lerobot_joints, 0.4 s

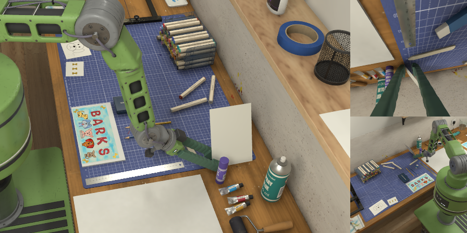R joints 112 75 92 -29 -39 12, -118 -743 27, 3 -77 -64, 100 -1 5, 26. Torso joints 104. Camera -1093 -233 1306, 66 -24 -71, -27 -96 8
{"j1.pos": 111.6, "j2.pos": 75.2, "j3.pos": 92.3, "j4.pos": -29.3, "j5.pos": -39.2, "j6.pos": 11.9, "grip.pos": 18, "t1.pos": 103.9}

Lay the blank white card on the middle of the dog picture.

{"j1.pos": 111.9, "j2.pos": 75.6, "j3.pos": 91.6, "j4.pos": -29.9, "j5.pos": -39.0, "j6.pos": 12.2, "grip.pos": 10, "t1.pos": 103.9}
